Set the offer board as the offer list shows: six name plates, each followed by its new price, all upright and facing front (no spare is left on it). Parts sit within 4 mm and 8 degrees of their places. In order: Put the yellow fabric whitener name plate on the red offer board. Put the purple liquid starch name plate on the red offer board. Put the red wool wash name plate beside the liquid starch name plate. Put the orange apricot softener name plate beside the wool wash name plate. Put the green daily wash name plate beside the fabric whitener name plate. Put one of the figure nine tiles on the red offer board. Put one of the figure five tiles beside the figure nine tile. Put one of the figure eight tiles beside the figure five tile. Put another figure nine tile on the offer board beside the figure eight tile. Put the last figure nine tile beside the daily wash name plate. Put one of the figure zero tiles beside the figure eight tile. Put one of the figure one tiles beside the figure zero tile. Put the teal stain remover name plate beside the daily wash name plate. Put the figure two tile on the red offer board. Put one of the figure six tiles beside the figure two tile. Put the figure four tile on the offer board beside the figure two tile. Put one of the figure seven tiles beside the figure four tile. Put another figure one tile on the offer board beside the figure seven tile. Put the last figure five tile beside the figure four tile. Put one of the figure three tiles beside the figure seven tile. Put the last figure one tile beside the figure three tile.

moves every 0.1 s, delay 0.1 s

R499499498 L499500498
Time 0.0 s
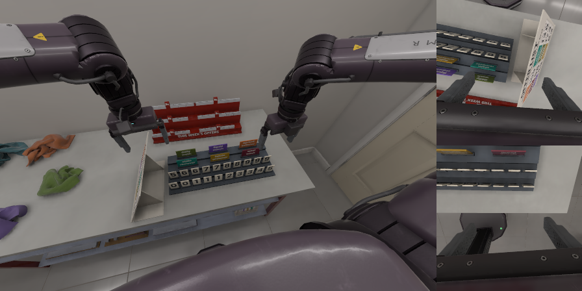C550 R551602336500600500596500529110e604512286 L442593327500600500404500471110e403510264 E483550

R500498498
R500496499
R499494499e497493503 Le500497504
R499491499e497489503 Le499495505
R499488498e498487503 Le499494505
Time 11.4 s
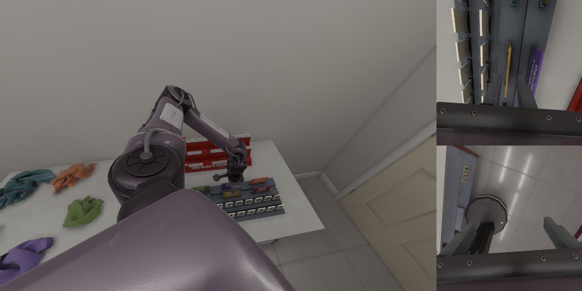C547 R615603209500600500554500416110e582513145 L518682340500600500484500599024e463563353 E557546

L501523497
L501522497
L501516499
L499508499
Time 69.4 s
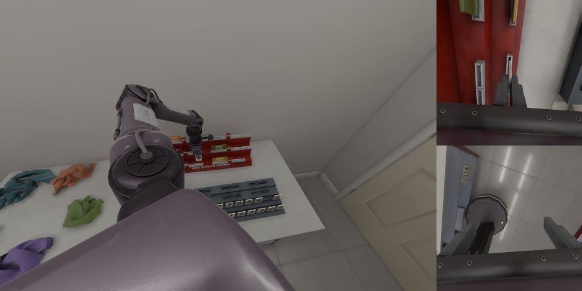C547 R615603209500600500554500416110e582513144 L468680394500600500512500401003e440558346 E557546

L499503499
hold
hold
hold
hold
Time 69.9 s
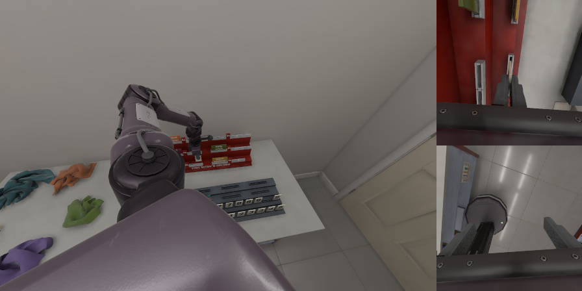C547 R615603209500600500554500416110e582513144 L468681394500600500512500401003e440559347 E557546

hold
L501499498
L501498497
hold
hold
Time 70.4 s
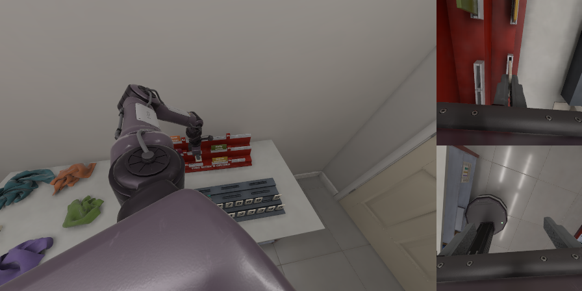C547 R615603209500600500554500416110e582513144 L468681394500600500512500401003e440559347 E557546

L500499499
L500500499
L500506499
L500512499
L500512498
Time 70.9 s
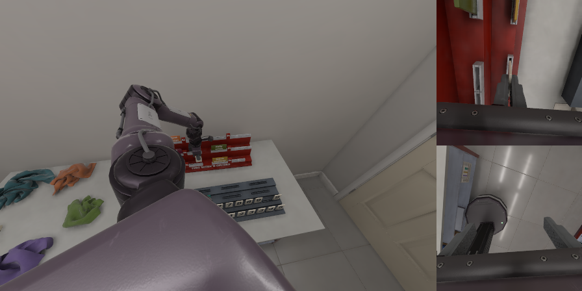C547 R615603209500600500554500416110e582513144 L468682394500600500513500401003e441559347 E557546

L499510498
L500510498
L500510498
L500508499
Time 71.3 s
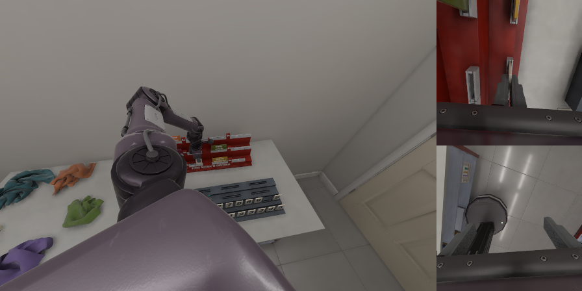C547 R615603209500600500554500416110e582513144 L468689393500600500512500401003e445562348 E557546

L499506499
hold
L500500499
hold
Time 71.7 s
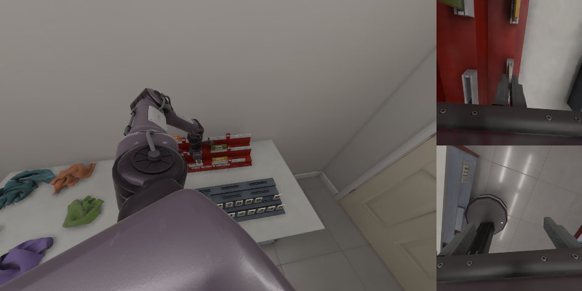C547 R615603209500600500554500416110e582513144 L468691394500600500512500401003e447563349 E557546

hold
L500500499500500500521
hold
hold
hold
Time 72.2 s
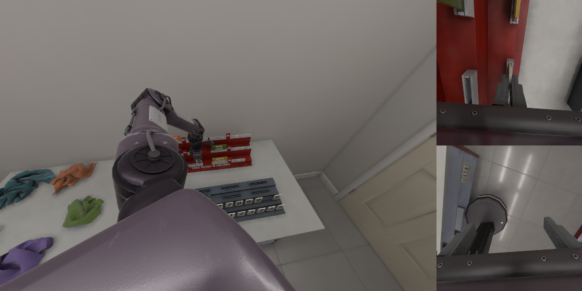C547 R615603209500600500554500416110e582513145 L468691394499600500512500401003e447563349 E557546

hold
hold
L499497499
L499490498
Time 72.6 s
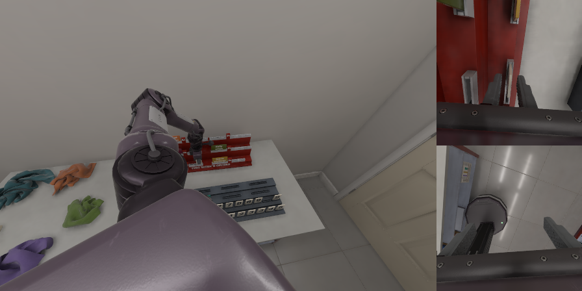C547 R615603209500600500554500416110e582513144 L468691394500600500512500401024e447563349 E557546

L500482497
L499475491
L498472482
L496481466
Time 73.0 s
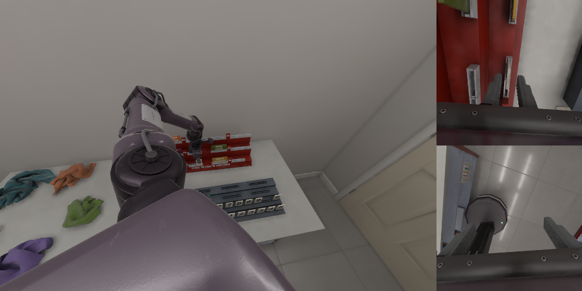C547 R615603209500600500554500416110e582513144 L468686393500600500513500401024e441560347 E557546

L495493452
L494499446500499500500
L494500446
L495501446
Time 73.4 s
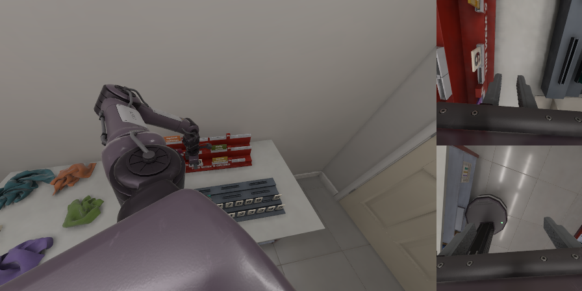C547 R615603209500600500554500416110e582513144 L466680374500600500513501401024e428555340 E557546

L495501446
L494500447
L494500446499499500500
L494501446
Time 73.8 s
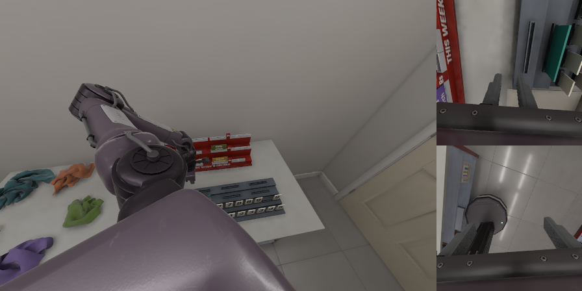C547 R615603209500600500554500416110e582513145 L464680350500600500513501401024e420552333 E557546

L494501448500499499500e498491497
L495501453e505490504
L496503459e511495510
L498506470
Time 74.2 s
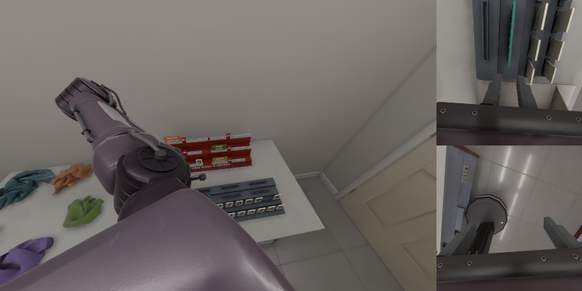C547 R615603209500600500554500416110e583513145 L461681328500600500515500401024e419548332 E557546

L497508480
L498509489500500500500
L498507495e511506509
L499504498e507504506
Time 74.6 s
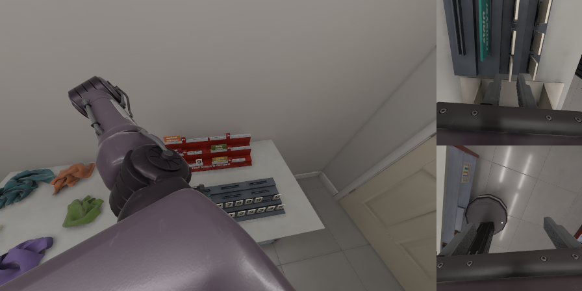C547 R615603209500600500554500416110e582513145 L461684318500600500515500401024e423549336 E557546

hold
hold
hold
L500511498
